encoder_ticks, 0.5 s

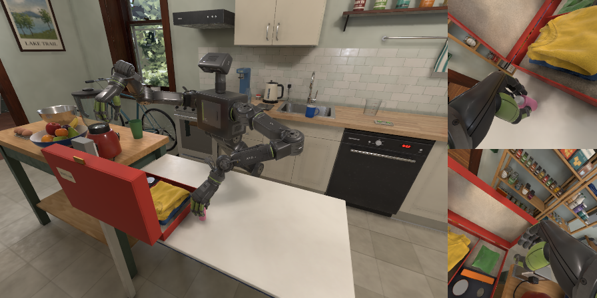R joints 99 19 -60 73 64 -89 33, 608 -65 1198, 9 4 -100, 96 27 9, 21, tips 15 29 124, 21 65 125, 4 65 125, -12 66 121, -28 68 109. L joints 66 77 -83 114 55 -46 39, 465 337 862, 0 0 -100, -99 16 0, 25, tips 15 -26 124, 21 -65 125, 4 -67 125, -12 -61 122, -27 -63 109. Torso joints 401. Base. Camera 857 850 1469, -64 -62 -45, -70 71 1
3177,2265,1369,2878,2771,1034,2422,21,15,29,124,21,65,125,4,65,125,-12,66,121,-28,68,109,2800,2928,1109,3340,2679,1526,2497,25,15,-26,124,21,-65,125,4,-67,125,-12,-61,122,-27,-63,109,401,0,0,2048

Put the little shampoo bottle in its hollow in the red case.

3177,2265,1369,2878,2771,1034,2422,22,15,29,124,21,65,125,4,66,125,-12,67,122,-28,69,109,2825,2938,1130,3355,2718,1490,2476,11,16,-33,123,21,-62,125,4,-65,124,-12,-62,122,-27,-63,109,401,0,0,2048
